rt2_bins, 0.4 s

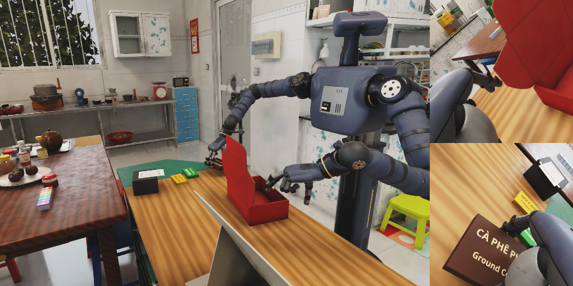R 475 -379 798, 0 0 -100, 98 20 0, 81, tips 15 0 125, 23 96 126, 6 96 125, -10 42 56, -22 42 51. L 545 219 911, 14 -30 -94, -70 65 -31, 96, tips 15 12 123, 24 -106 124, 6 -107 125, -10 -40 66, -21 -39 60. Base. Camera 1054 769 1299, -42 -86 -29, -89 45 -3

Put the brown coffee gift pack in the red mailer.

0 115 182 168 128 128 100 80 129 129 128 128 127 127 128 127 128 128 129 127 128 128 128 128 128 128 128 128 128 0 128 128 128 128 128 128 128 128 128 128 128 128 128 128 128 128 128 128
